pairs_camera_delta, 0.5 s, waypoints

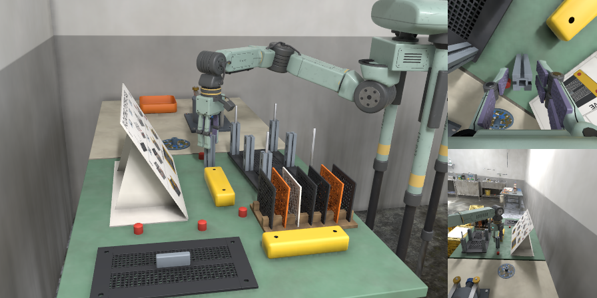R -45 -29 1361, -3 93 36, -58 27 -77, 45. Base. Camera 549, 2 -94 -35

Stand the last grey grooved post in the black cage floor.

position x=+0 y=+0 z=+0 grip=-30
